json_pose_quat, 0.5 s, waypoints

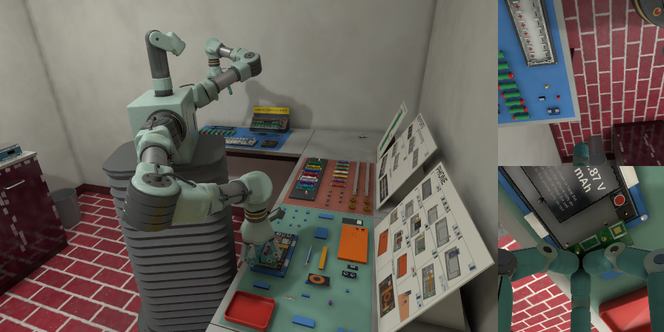R 304 -397 842, 1 0 -100, 11 -99 0, 6, tips 0 -11 133, 10 5 132, -10 5 133. L 164 587 1123, 0 0 -100, 0 -100 0, 142, tips 0 82 147, 71 -41 147, -71 -41 147. Base. Camera 281 -1075 1450, 2 91 -42, 100 -4 -6
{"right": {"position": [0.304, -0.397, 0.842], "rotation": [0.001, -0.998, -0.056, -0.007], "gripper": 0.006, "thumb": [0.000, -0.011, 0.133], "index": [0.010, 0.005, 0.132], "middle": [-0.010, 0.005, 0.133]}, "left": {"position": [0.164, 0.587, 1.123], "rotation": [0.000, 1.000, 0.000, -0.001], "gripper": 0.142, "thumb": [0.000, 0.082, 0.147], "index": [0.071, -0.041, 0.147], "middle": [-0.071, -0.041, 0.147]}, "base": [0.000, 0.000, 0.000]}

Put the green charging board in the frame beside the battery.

{"right": {"position": [0.308, -0.384, 0.829], "rotation": [0.004, -0.998, -0.056, -0.008], "gripper": 0.000, "thumb": [0.000, -0.009, 0.131], "index": [0.007, 0.004, 0.130], "middle": [-0.007, 0.004, 0.131]}}
